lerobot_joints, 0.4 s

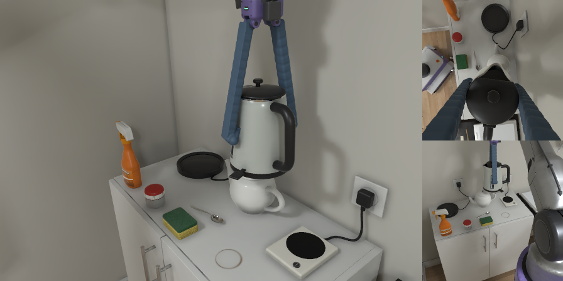R joints 54 59 59 0 62 -86, 566 -743 1091, 0 -1 -100, 53 -85 1, 139. Torso joints 387. Camera -206 -748 1412, 90 15 -41, 15 -99 -4
{"j1.pos": 54.1, "j2.pos": 58.7, "j3.pos": 59.0, "j4.pos": -0.4, "j5.pos": 61.9, "j6.pos": -85.7, "grip.pos": 73, "t1.pos": 387.4}

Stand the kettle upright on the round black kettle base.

{"j1.pos": 47.8, "j2.pos": 57.8, "j3.pos": 60.4, "j4.pos": 0.0, "j5.pos": 62.1, "j6.pos": -68.1, "grip.pos": 60, "t1.pos": 387.6}
